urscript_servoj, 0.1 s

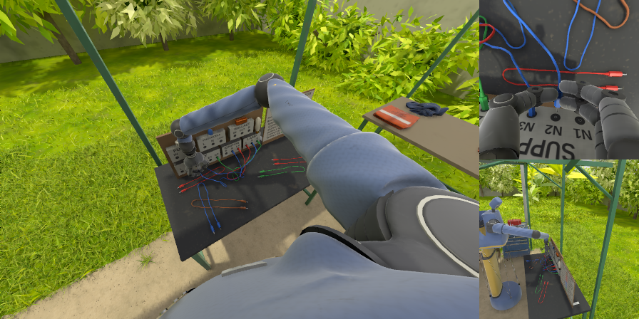R joints 84 17 -113 86 -68 -9 62, 787 -41 89, 6 -7 -100, -13 99 -8, 1, tips 0 -13 159, 15 9 161, -15 12 161. Torso joints 916. Base. Head -23 49. Camera 131 -35 909, 60 -26 -76, -40 -92 0
servoj([1.4667, 0.3026, -1.9674, 1.5046, -1.1863, -0.1625, 1.0741])
rq_move(253)
set_thumb([0.000, -0.013, 0.159])
set_index([0.015, 0.009, 0.161])
set_middle([-0.015, 0.012, 0.161])
set_torso([0.916])
set_base([0.000, 0.000, 0.0000])
set_head([-0.4066, 0.8513])

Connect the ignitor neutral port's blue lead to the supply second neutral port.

servoj([1.4648, 0.2978, -1.9658, 1.4830, -1.1849, -0.1555, 1.0631])
rq_move(255)
set_thumb([0.000, 0.009, 0.143])
set_index([0.015, -0.009, 0.149])
set_middle([-0.015, -0.009, 0.148])
set_base([0.000, 0.000, -0.0001])
